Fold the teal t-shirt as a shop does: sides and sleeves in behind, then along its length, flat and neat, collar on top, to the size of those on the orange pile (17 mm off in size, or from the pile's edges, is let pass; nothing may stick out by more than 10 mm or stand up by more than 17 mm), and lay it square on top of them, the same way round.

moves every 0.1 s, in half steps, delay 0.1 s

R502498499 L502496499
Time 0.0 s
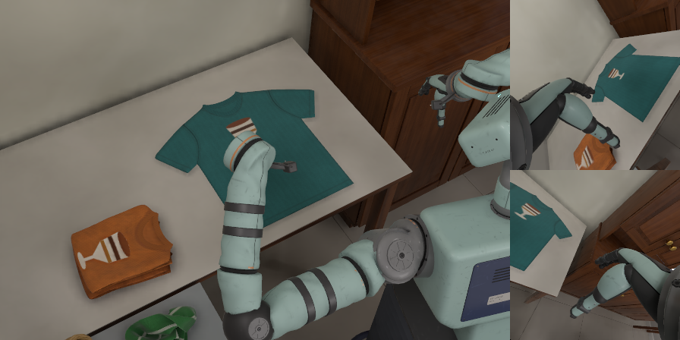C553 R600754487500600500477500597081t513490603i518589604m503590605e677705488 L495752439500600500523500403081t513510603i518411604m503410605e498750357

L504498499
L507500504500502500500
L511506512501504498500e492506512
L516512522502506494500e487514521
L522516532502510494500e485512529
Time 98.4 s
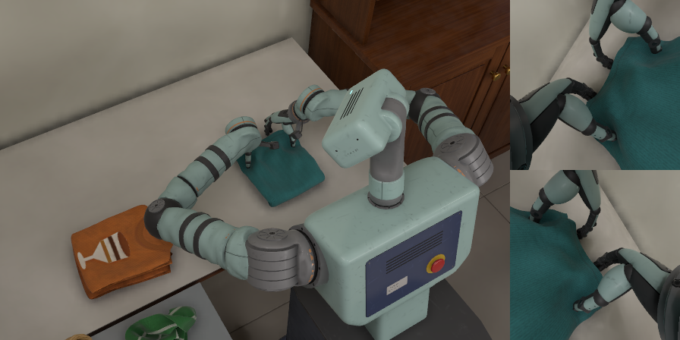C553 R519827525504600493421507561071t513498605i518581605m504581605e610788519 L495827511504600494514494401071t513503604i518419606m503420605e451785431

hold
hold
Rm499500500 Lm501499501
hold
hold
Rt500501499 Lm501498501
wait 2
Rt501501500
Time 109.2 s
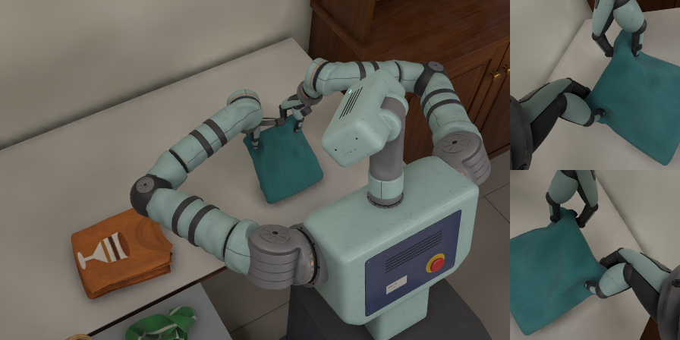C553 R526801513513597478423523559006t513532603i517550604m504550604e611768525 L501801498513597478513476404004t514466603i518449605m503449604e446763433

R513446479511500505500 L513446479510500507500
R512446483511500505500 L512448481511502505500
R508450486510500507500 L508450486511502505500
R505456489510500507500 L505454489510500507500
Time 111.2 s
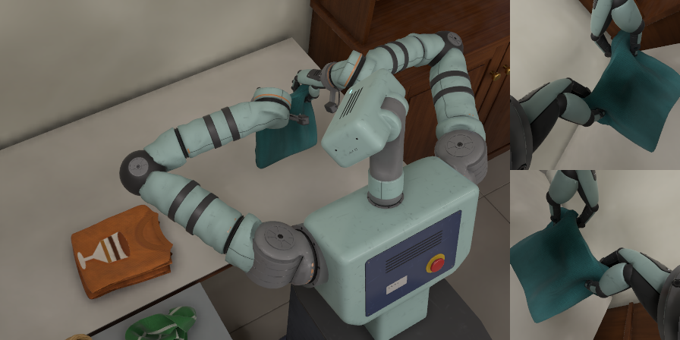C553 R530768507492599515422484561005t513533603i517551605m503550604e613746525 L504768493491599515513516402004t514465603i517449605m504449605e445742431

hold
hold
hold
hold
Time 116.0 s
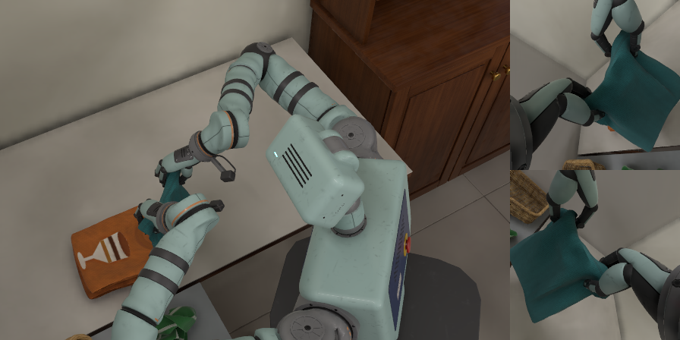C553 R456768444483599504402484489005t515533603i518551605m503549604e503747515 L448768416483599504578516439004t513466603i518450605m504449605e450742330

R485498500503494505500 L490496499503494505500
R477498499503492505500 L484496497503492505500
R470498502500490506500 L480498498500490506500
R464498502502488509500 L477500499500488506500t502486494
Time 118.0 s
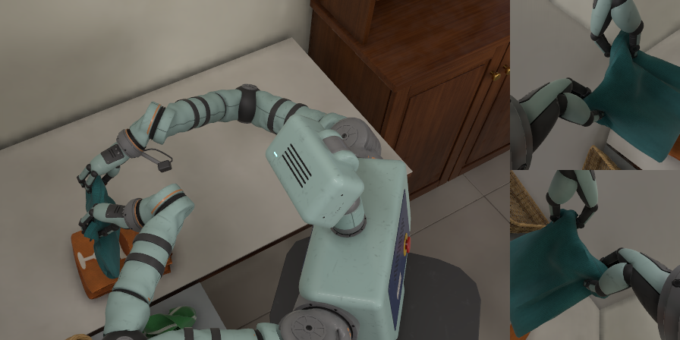C553 R410771442453587488431455444005t516533603i518551605m503549604e496774505 L417771414453588488588545484004t512465603i518450605m503448605e448743341

R463506491497484511500 L480504496497486511500
R466504490497486510500 L480506496497486511500
R467504490497486510500 L480506496497486510500
R469504491497486510500 L482504497497486510500
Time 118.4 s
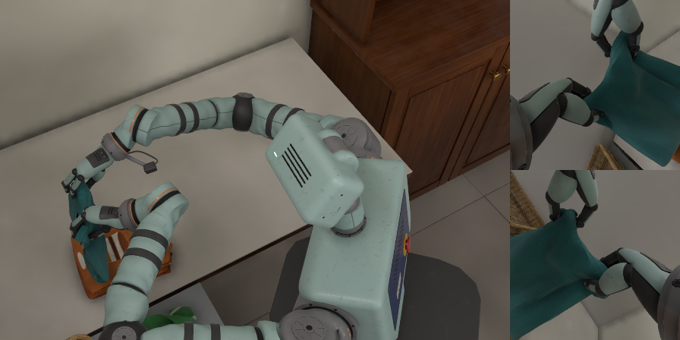C553 R402772440449584481439450438005t516533603i518551605m503549604e493776500 L412772413449584481586550491004t512465603i518450605m503448605e447744345

R473504492497488510500 L485502495497488510500
R475504493497490510500 L487502496498490508500t503486494
R481502492498490508500 L489504497498490506500
R485500493498492506500 L492502498498492506500
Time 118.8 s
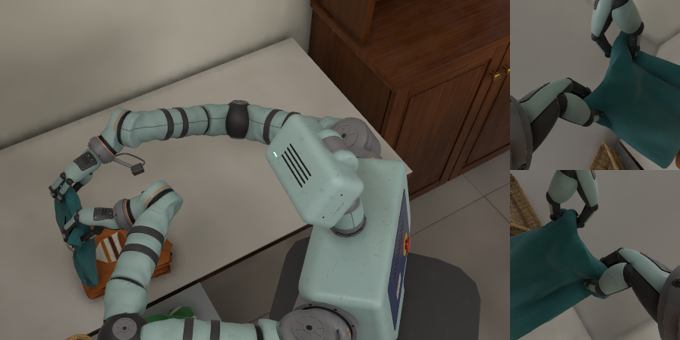C553 R396774438446580475449445434004t516533603i518551605m503549604e491777496 L408774412446580475583555498004t511465603i518450605m503448605e447745348

R491500495499496504500 L496500499499494504500
R494498498499498502500 L499498498499496502500
hold
hold
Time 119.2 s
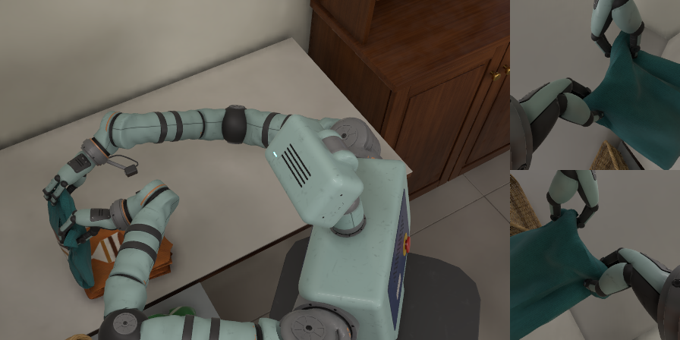C553 R393774438445579472452443433004t516533603i518551605m503549604e490777494 L407774412445579472582557501003t511465603i518450605m503448605e447745349

hold
hold
hold
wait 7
L504498499e498532501
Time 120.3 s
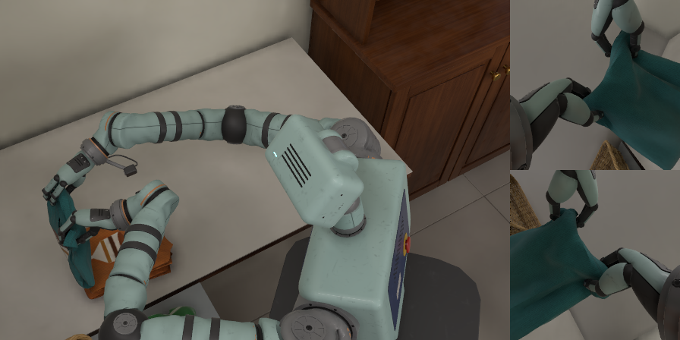C553 R393774438445579472452443433004t516533603i518551605m503549604e490777494 L407774412445579472582557500003t511465603i518450605m503448605e447745349

Le496578501
L504498499e500606506
Le507612512
Le515604519
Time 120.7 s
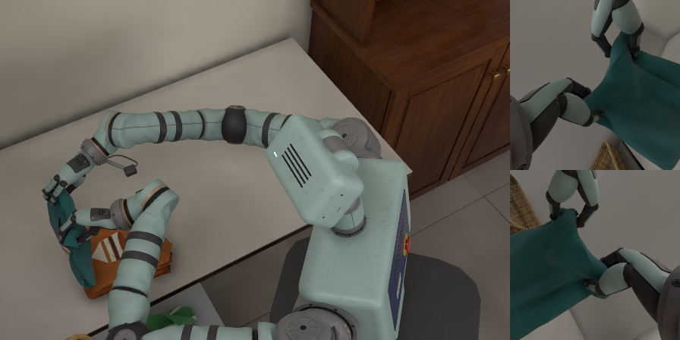C553 R393774438445579472452443433004t516533603i518551605m503549604e490777494 L407774412446579472582557500003t511465603i518450605m503448605e447765350

Le520592523
L504496499e525578526
Le527568529
Le527560529
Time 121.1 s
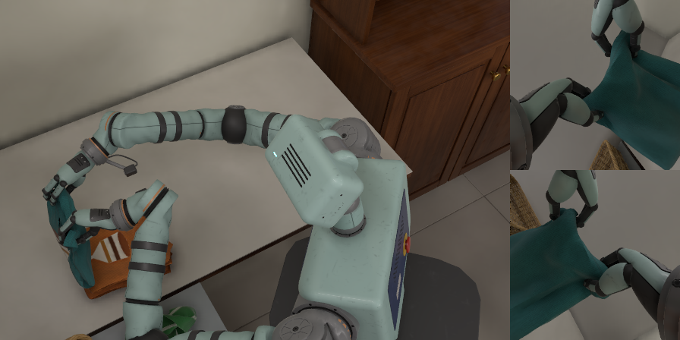C553 R393774438445579472452443433004t516533603i518551605m503549604e490777494 L407774412446579472583556501003t511465603i518450605m503448605e453784356

R502498499 Le529554530
Le532548533
Le536544534
Le535542536
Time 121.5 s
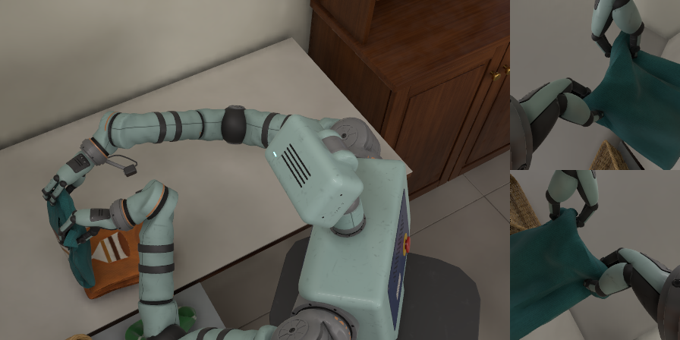C553 R393774438445579472452443433004t516533603i518551605m503549604e490777494 L407774412446579472583556501003t511465603i518450605m503448605e460795364

R502498499499498502500 L502498499e525526522
R499500498 L501502498497498503500e508510507
R495504496499496502500 L497504497497496503500e499500496
R491508495497496503500 L494508498499496504500
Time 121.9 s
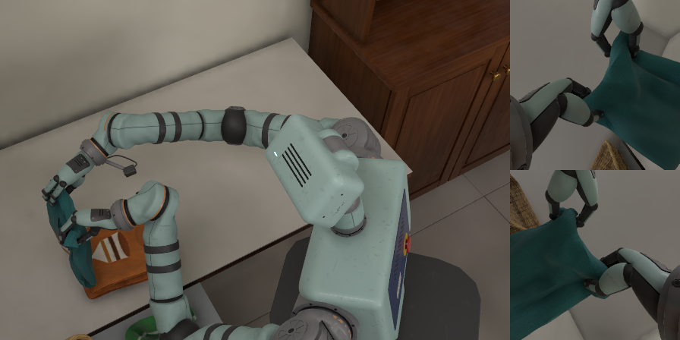C553 R392775437445578471454442433004t516533603i518551605m503549604e489778492 L406775411445578470582558501003t511465603i518450605m503448605e464799367

R489510497497496503500 L494510498499494504500
R489512497499494504500 L494512498499494504500
R490512497498494506500 L494512498498494506500
R491512495498496506500 L494514498496494505500
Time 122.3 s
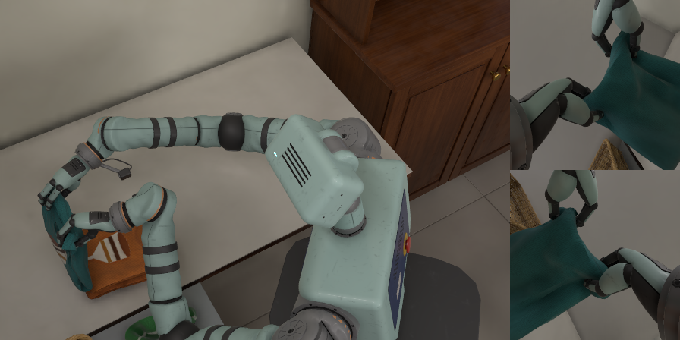C553 R389778437444576467459440432004t516533603i518551605m503549604e488780489 L404778411444576467580560504003t511465603i518450605m503448605e464800366

R493512496499496504500 L496512499
R497510497 L498510499499498504500
R504506501497500503500 L504506501
R511504503 L510504503499500502500
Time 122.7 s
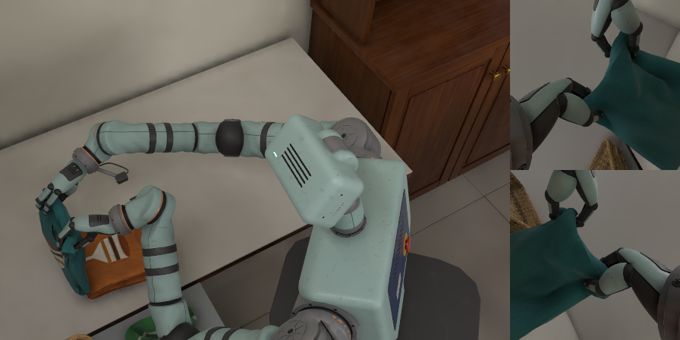C553 R388781436443574465461438432004t516533603i518551605m503549604e488782486 L403781411443574465578562504003t511465603i518450605m503448605e464801366

R520502508499500502500 L517502507498500501500
R526502512499500502500 L524502509497500503500
R531502514499500504500 L529502513
R533502514 L531504514499502502500
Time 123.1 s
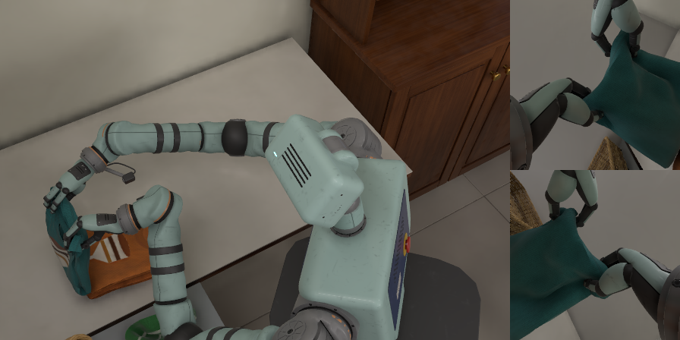C553 R392783439441573464462436433004t516533603i518551605m503549604e492786491 L408783414442573464577564503003t511465603i518450605m503448605e467803367

R533504514498502501500 L531504514
R533504514 L531504514499502502500
R533506514499502502500 L531506514
R531508514 L529510513e509508505
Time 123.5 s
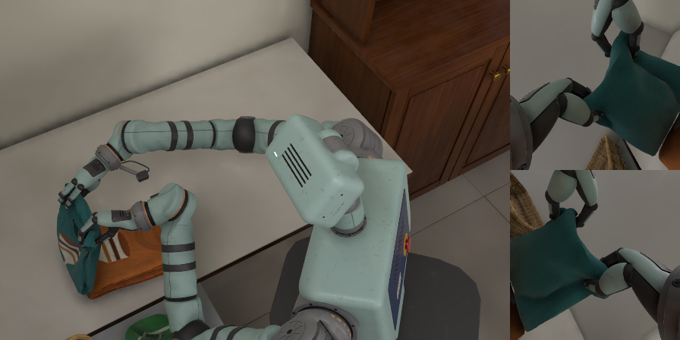C553 R399784442440572465462435434004t516533603i518551605m503549604e498790497 L414784417440572464576564502003t511465603i518450605m503448605e470806370

R531512514 L529512513499502502500
R531514514499502502500 L530512511
R532514512 L530514511500502500500
R534514512499502502500 L530516511500502500500
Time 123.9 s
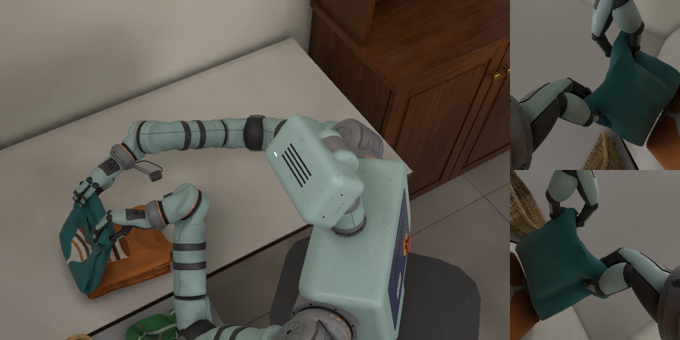C553 R407788446438571465461435435004t516533603i518551605m503549604e504795502 L421788420439571465576565500003t511465603i518450605m503448605e473808371

R532516512 L528516511499502502500
R528518511500502500500 L526518510
R527518508 L525518507500502500500
R525520507500502500500 L525520507
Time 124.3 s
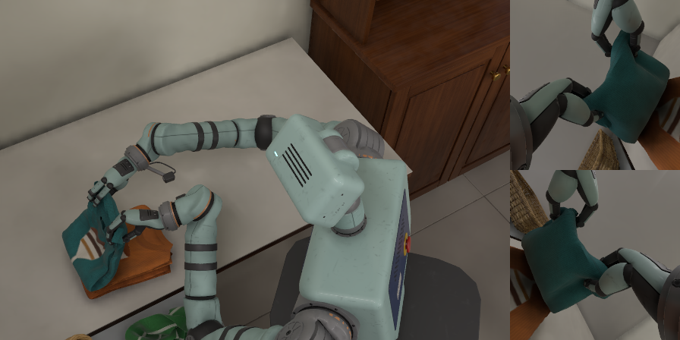C553 R412793448438571466461434436004t516533603i518551605m503549604e511799506 L426792423438571466575566499003t511465603i518450605m503448605e477811372

R524522509 L523524507500502500500
R526524510 L523524507
R525526507500502500500 L523526507500502500500
R523526507 L522526509
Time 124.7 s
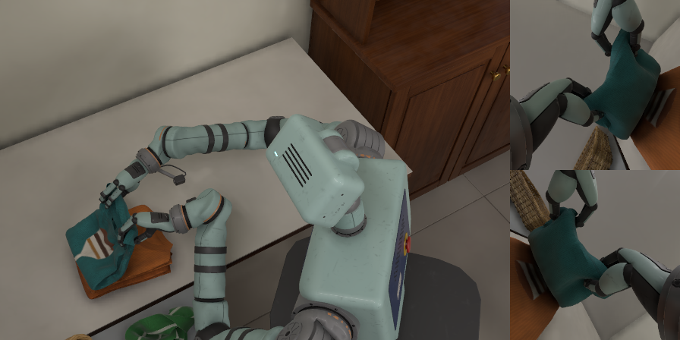C553 R417799451437570467460434436004t516533603i518551605m503549604e517803507 L431799425437570466575566498003t511465603i518450605m503448605e481815372

R521522506 L519522506
R517520505 L518524503501502498500
R496486493 L499494496500500500500
hold
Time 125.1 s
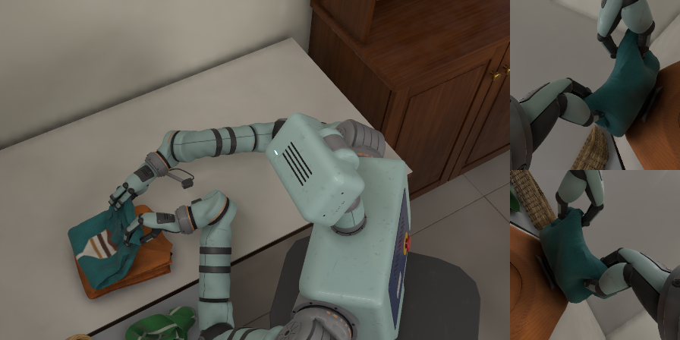C553 R419801452437570467460434436004t516533603i518551605m503549604e520804508 L433799426436570467574567497003t511465603i518450605m503448605e482815372

L495498496501500498500
hold
hold
hold
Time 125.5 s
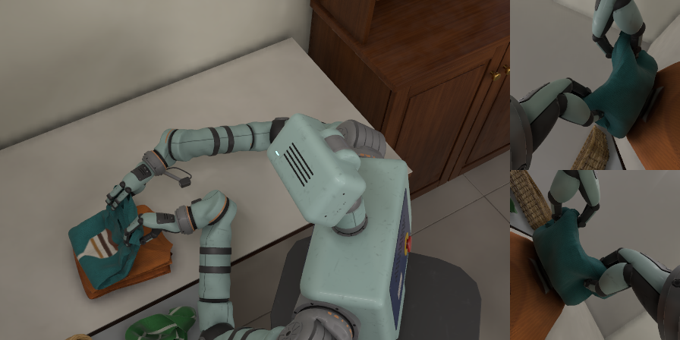C553 R419800451437571467460434436004t516533603i518551605m503549604e519804508 L432800426437570467575566497003t511465603i518450605m503448605e482815372

hold
hold
Le489494497
Le473484492
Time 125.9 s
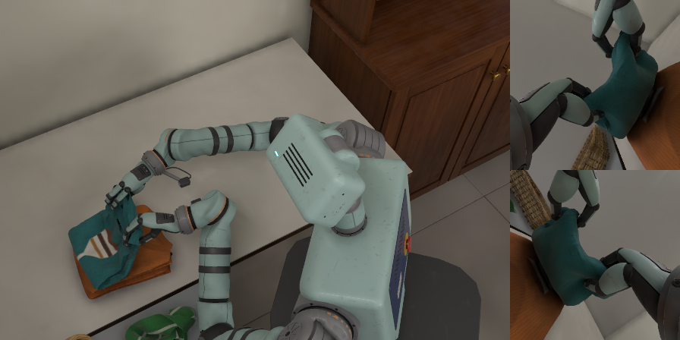C553 R419800452437571467460434436004t516533603i518551605m503549604e519803508 L432800426437570467575566497003t511465603i518450605m503448605e481815372

Le464476489
Le464474489
L501498496e467474490
Le475478493
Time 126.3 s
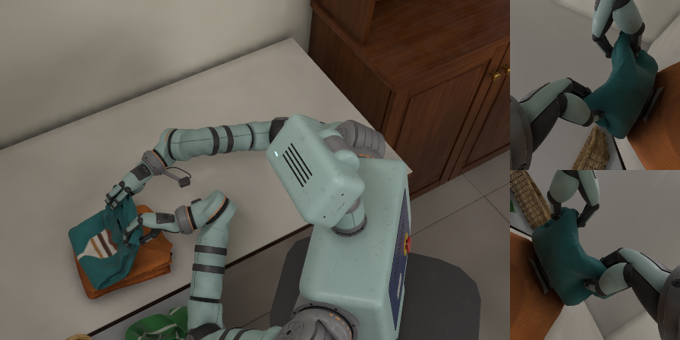C553 R419800452437571467460434436004t516533603i518551605m503549604e519803508 L432800426437570467575566497003t511465603i518450605m503448605e474810369

hold
hold
hold
hold
R502496501 L501496502 B500500502
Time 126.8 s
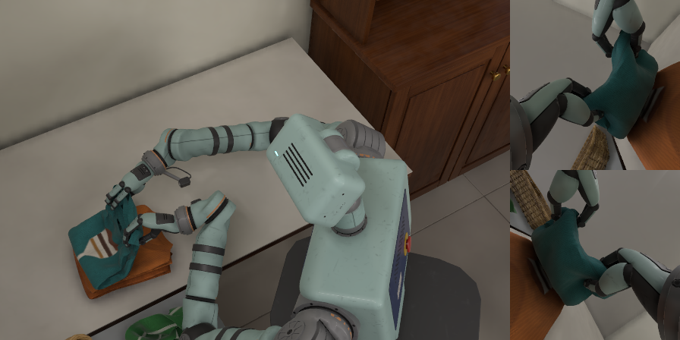C553 R419800451437571467460434436004t516533603i518551605m503549604e519803508 L432800426437570467575566497003t511465603i518450605m503448605e473808369

R504496507500502500500 L502496507500502500500 B500500504
R505498512500504500500 L503498509 B499499506
R506498514 L505498512500504500500 B499499508
R509496519499504502500 L506496516500506500500 B499499511
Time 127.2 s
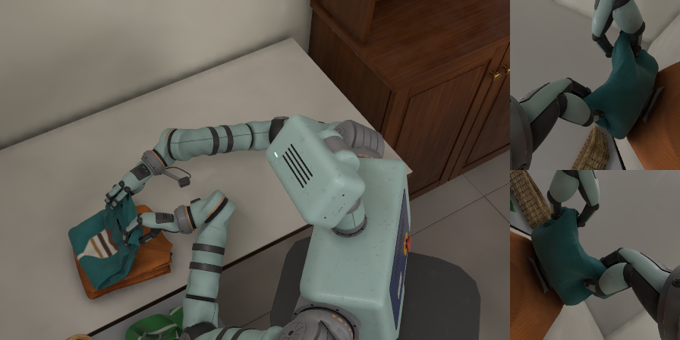C553 R419800452437570467460434436004t516533603i518551605m503549604e519803509 L432800426437570467575566497003t511465603i518450605m503448605e473808369

R510496522500506500500 L502496520502506501500 B498499513
R511496526500506500500 L503498524502506501500 B498499515
R512496531502506501500 L506498527500506500500 B498499517
R511498533502508501500 L506496529500508500500e487480515 B498499519
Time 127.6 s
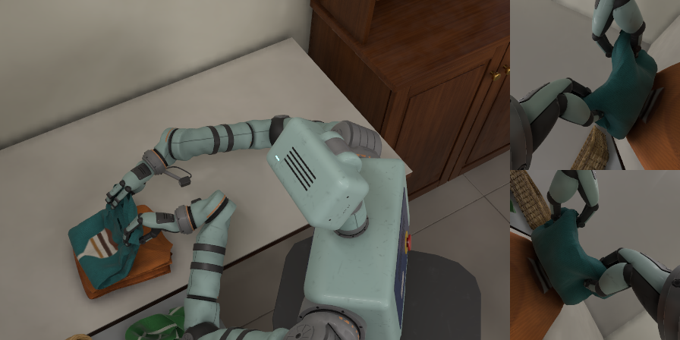C553 R419800452437570467460434436004t516533603i518551605m503549604e519803510 L432800426437570467575566497003t511465603i518450605m503448605e475805368

R512498535500508500500 L505496533500508500500 B498498520
R514498538500508500500 L505498533500508500500 B498498521
R515496540500510500500 L506498535500510500500 B497498521
R515496540500510500500 L508496536502510501500 B497498522
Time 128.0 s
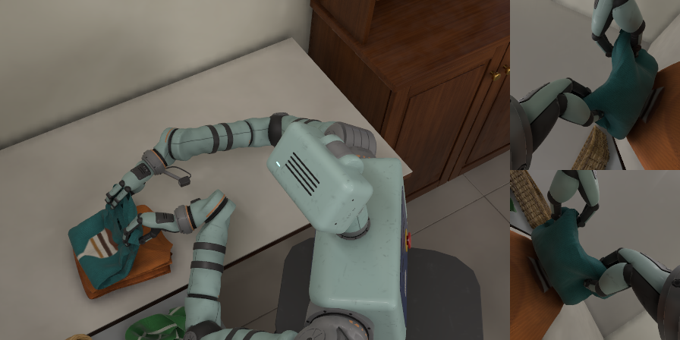C553 R419800452437571468459434437004t516533603i518551605m503549604e518803512 L432800426437570466575566497003t511465603i518450605m503448605e476801367

R515494540500508500500 L508496536502510501500 B497498523
R515496540500508500500 L506496537500510500500 B498499523
R515498542500510500500 L506498537500510500500e492474520 B498499523
R513498541500510500500 L506496537502510501500e492474520 B497498523
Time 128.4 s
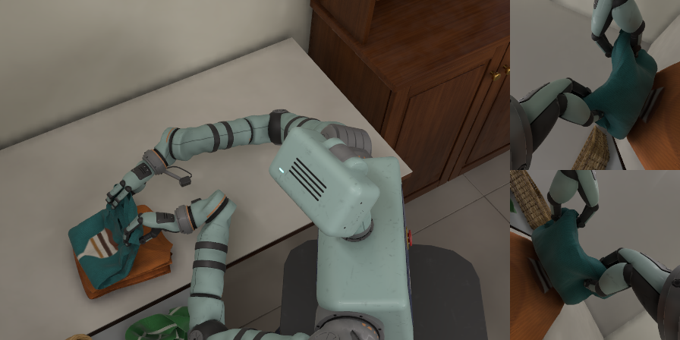C553 R419800452437571467459434437004t516533603i518551605m503549604e518802513 L432800426437570466575566497003t511465603i518450605m503448605e479797366

R513496539500508500500 L506496535502510499500e494478521 B497498522
R516496538502508501500 L509496534500508500500e494480519 B498498521
R512496535501508502500 L507496531500508500500 B498498520
R511498533499508502500 L504498528501508498500 B498498519
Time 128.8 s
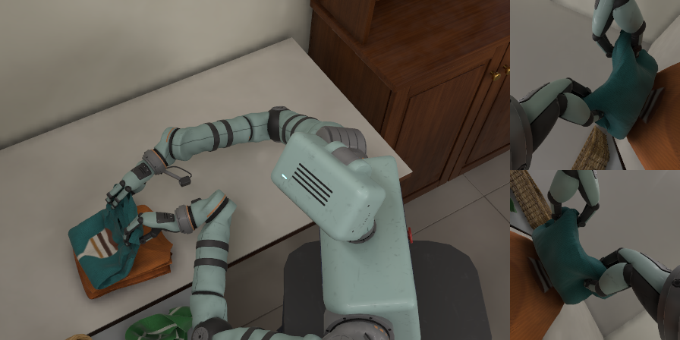C553 R419800452437570468460434436004t516533603i518551605m503549604e517801515 L432800426437570466575566497003t511465603i518450605m503448605e481793366

R512496529500508500500e521502506 L505496526502508501500 B498499517
R511496526500506500500e517502505 L505496525502506501500 B498499515
R510496522500504500500 L506496521500506500500 B498499513
R509496519500504500500 L505498518500506500500 B499499512
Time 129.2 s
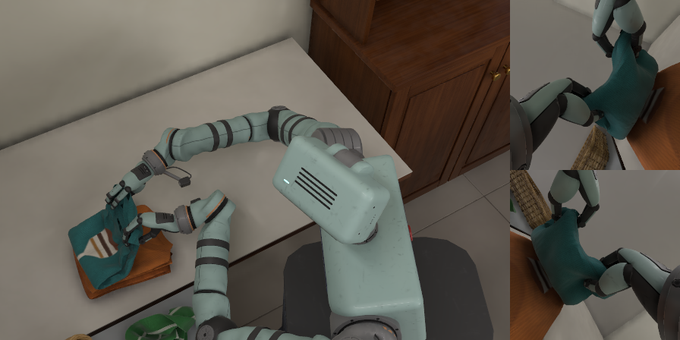C553 R419800452437570467460434436004t516533603i518551605m503549604e517800515 L432800426437570467575566497003t511465603i518450605m503448605e484791365

R506496516500504500500 L504496514 B499499509
R505498512 L502496509500502500500 B499499507
R505496506500502500500 L503496505500502500500 B499500505
L504496501
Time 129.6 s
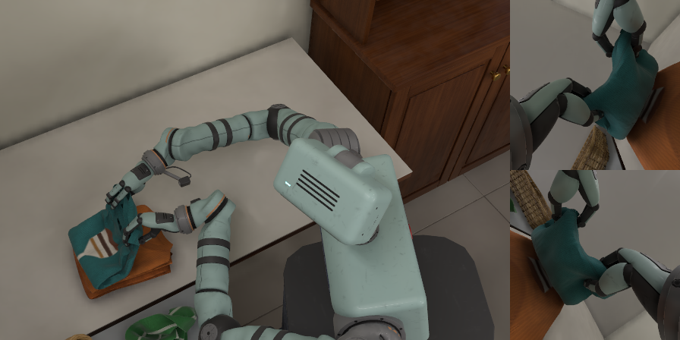C553 R419800452437570467460434436004t516533603i518551605m503549604e517800515 L432800426437570466575566497003t511465603i518450605m503448605e485789365

R503496497
R502496499
hold
hold
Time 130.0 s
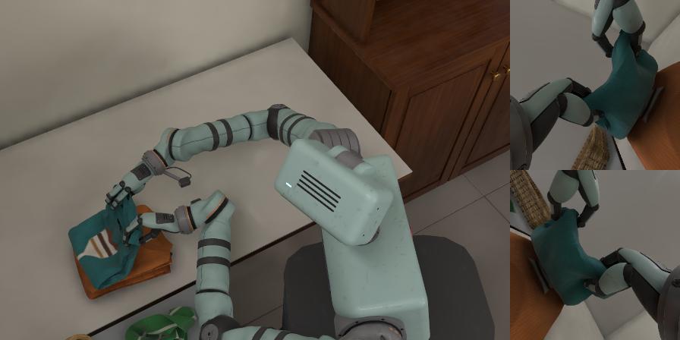C553 R419800452437571467459434437004t516533603i518551605m503549604e517800515 L432800426437570467575566497003t511465603i518450605m503448605e485789365

hold
hold
Re496486507
Re494464521
Re490452526
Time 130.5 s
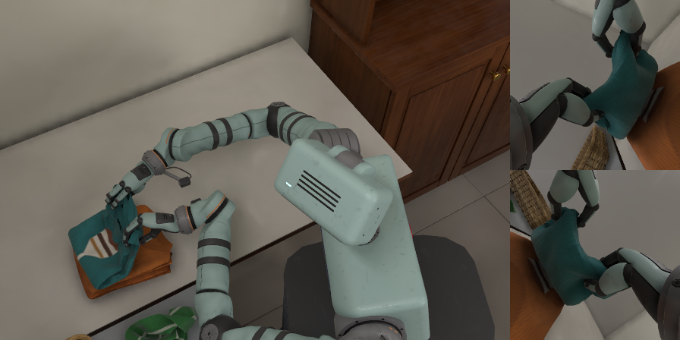C553 R419800452437571467459434437004t516533603i518551605m503549604e517796518 L432800426437570467575566497003t511465603i518450605m503448605e485789365

Re492462519
hold
hold
hold
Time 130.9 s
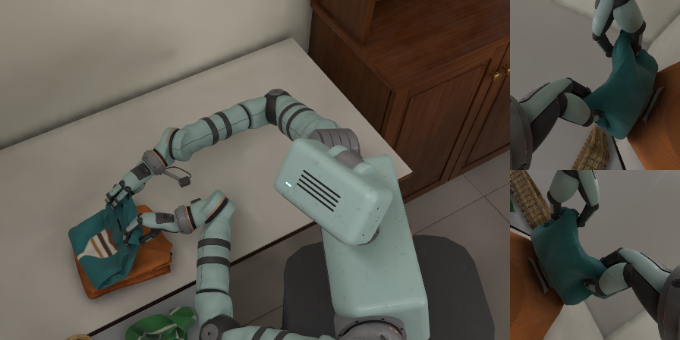C553 R419800452437571467459434437004t516533603i518551605m503549604e516791520 L432800426437570467575566497003t511465603i518450605m503448605e485789365

hold
R505498497 L504500499
R507500498 L506504500502502501500e496494499
R511506499 L510508501e494492498
R515510500 L514512502e499496502
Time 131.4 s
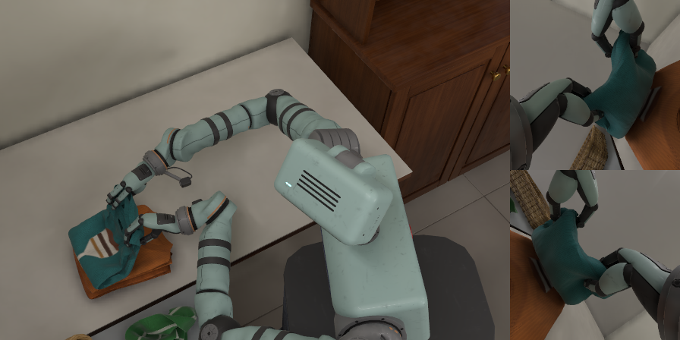C553 R420802452437571467459434436004t516533603i518551605m503549604e517791521 L433802426437570468575566497003t511465603i518450605m503448605e484789365

R516514503 L516516503e503502505
R516516503 L516518503e503502505
R515518500 L516518503501500498500e503502505
R515518500 L514518502e503502505
